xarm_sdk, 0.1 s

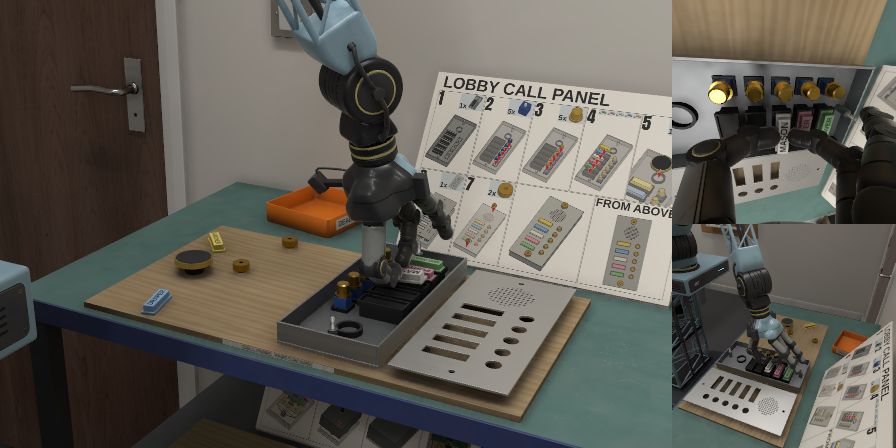R 647 -313 56, 24 -12 -96, 97 0 24, 8, tips 0 -17 157, 30 105 171, 0 14 160, -30 105 171. Camera -432 -747 557, 84 41 -35, 44 -90 1
arm.set_servo_cartesian([646.9, -313.2, 56.1, 166.0, 6.6, 88.5])
arm.set_gripper_position(43)
arm.move_thumb(0.0, -16.8, 157.3)
arm.move_index(30.3, 105.1, 171.2)
arm.move_middle(0.0, 14.3, 160.5)
arm.move_ring(-30.3, 105.4, 170.7)

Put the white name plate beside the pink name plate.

arm.set_servo_cartesian([647.9, -315.8, 53.9, 166.4, 5.0, 88.7])
arm.set_gripper_position(0)
arm.move_thumb(0.0, -14.6, 156.7)
arm.move_index(30.3, 105.0, 171.2)
arm.move_middle(0.0, 10.6, 158.5)
arm.move_ring(-30.3, 105.4, 170.6)
